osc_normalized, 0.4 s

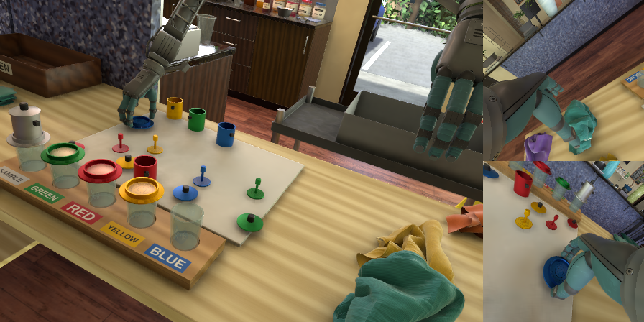R 333 -483 33, 0 0 -100, 99 -15 0, 72, tips 15 3 124, 24 90 125, 7 90 125, -10 41 66. L 596 207 323, 0 0 -100, -100 0 0, 96, tips 15 12 123, 21 -106 124, 4 -106 125, -13 -107 122. Camera 1085 153 471, -81 -32 -49, -44 88 15

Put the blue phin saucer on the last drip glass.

[0.000, 0.000, 0.000, 0.000, 0.000, 0.000, -0.20, 0.000, 0.045, 0.000, 0.000, -0.054, 0.000, 0.000, -0.052, 0.000, 0.000, 0.000, 0.000, 0.000, 0.000, 0.000, 0.000, 0.000, 0.000, -1.00, 0.000, 0.000, 0.000, 0.000, 0.000, 0.000, 0.000, 0.000, 0.000, 0.000, 0.000, 0.000]
